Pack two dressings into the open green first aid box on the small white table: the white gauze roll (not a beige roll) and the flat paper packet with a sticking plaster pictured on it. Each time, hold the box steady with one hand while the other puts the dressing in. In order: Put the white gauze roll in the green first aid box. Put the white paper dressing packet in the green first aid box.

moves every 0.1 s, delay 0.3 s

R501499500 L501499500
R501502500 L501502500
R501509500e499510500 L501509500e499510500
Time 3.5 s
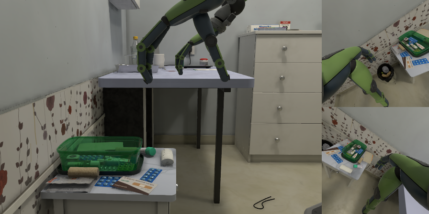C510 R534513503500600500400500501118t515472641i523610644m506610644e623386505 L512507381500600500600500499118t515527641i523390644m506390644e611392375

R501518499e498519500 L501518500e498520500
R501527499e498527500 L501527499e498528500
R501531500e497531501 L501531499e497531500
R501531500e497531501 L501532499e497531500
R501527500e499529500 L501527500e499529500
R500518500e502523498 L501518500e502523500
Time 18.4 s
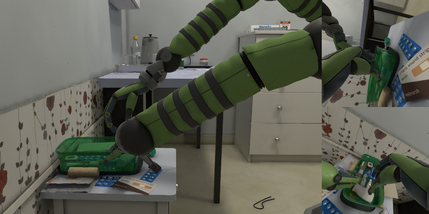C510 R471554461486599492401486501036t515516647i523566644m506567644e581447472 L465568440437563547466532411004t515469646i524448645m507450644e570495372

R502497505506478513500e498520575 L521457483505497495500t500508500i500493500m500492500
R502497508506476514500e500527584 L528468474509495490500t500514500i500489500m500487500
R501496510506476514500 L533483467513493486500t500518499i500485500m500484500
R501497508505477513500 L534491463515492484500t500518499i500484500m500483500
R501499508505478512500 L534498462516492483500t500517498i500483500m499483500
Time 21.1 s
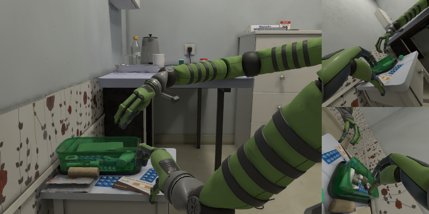C510 R469552472439576476483458411036t515516647i523566644m506567644e592509546 L492573412459561567531579447074t515504644i523415644m506414644e578490331

hold
hold
hold
hold
Re499497499
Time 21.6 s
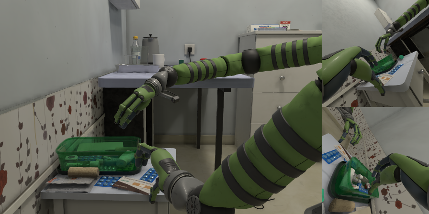C510 R469552472439576476483458411036t515516647i523566644m506567644e591506546 L492573412459562567531579447074t515504644i523415644m506414644e578490331

Re497488499
Re496482499
Re495478498
Re496479498
Re496478497
Re495481496
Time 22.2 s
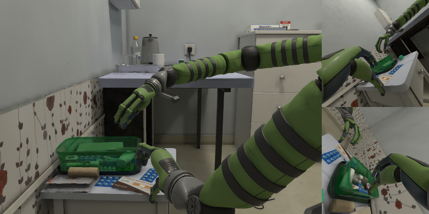C510 R469552472439576476483458411036t515516647i523566644m506567644e591503546 L492573412459562567531579447074t515504644i523415644m506414644e578490331

Re495481495
Re494482494
Re494480493
Re494482493
hold
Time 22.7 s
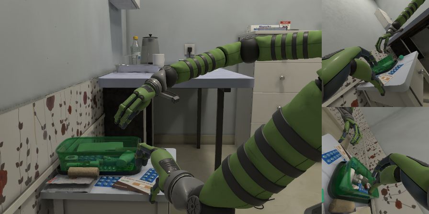C510 R469552472439576476483458411036t515516647i523566644m506567644e589494546 L492573412459562567531579447074t515504644i523415644m506414644e578490331

Re495483492 Le500502500
Re494481490
Re493480489
hold
hold
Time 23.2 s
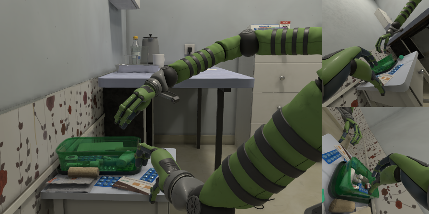C510 R469553472439576476483458411036t515516647i523566644m506567644e588488544 L492573412459562567531579447074t515504644i523415644m506414644e578490331

hold
hold
hold
R500502502502494503500 L501507500
R500505504503488507500 L500515500
R499508505505484509500 L500523500
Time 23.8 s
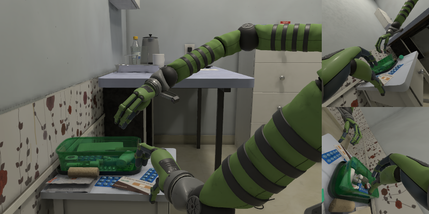C510 R469552472439576476483458411036t515516647i523566644m506567644e586482542 L492573412459562567531579447074t515504644i523415644m506414644e578490330

R499509506505482510500 L500525501
R499509506505482510500 L501525501
R499510506505481510500 L501524500
R499510506505481511500 L500520500
R499511505505482510500 L500515500
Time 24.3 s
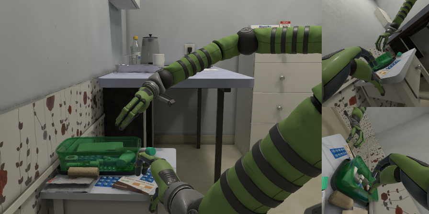C510 R469555473437571469503462408036t515516647i523566644m506567644e585486540 L492580412459562567531579447074t515504644i523415644m506414644e578495332

R499516504504486508500 L500510500
R498522504503491505500 L501507500
R498527502 L501506499
R498529501t500503500i500497500m500496500 L501506500
R499522500t500505500i500495500m500494500 L501504499
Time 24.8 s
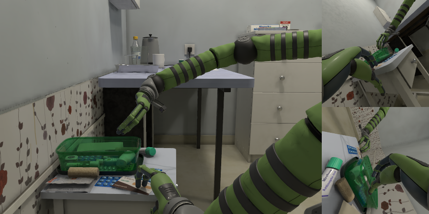C510 R468559475437565458529470409036t515516647i523566644m506567644e581495532 L492587412459562567531579447074t515504644i523415644m506414644e578502335

Rt500505500i500495500m500494500 L500503497
Rt500505500i500495500m500494500 L500502492i500501499
Rt500505500i500495500m500494500 L500501487i500502499m501502500
Rt500505500i500495500m500494500 L500501482m501503500
Rt500505500i500495500m500494500 L500501481i500503500m500504500
